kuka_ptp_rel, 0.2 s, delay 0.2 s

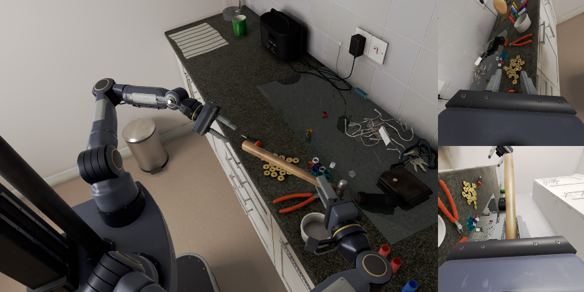R joints 50 66 68 64 13 70 -5, 607 -199 200, 18 98 0, 0 0 100, 24. L joints 75 63 91 118 123 -29 -77, 491 154 137, 53 -74 -41, -70 -11 -70, 41. Torso joints 526. Camera 307 -559 844, 13 68 -72, 92 -35 -17

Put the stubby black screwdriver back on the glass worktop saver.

R: PTP_REL {A1 0.04, A2 0.13, A3 -0.05, A4 0.05, A5 -0.05, A6 -0.03, A7 -0.14}
R: GRIP(0.2)
L: PTP_REL {A1 -1.74, A2 -0.51, A3 -2.38, A4 -5.21, A5 3.56, A6 -5.00, A7 2.08}
L: GRIP(35.2)
SET_torso({t1 1.6})
